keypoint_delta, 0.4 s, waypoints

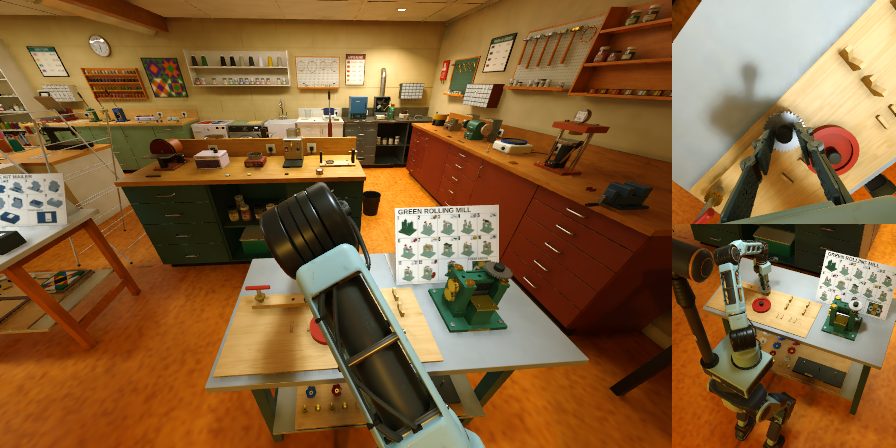R -61 600 533, -1 100 1, 90 1 -44, 38. Base. Camera 676, 0 54 84, 100 0 0

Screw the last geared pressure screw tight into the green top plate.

R500500501518499490483499506 B499500500
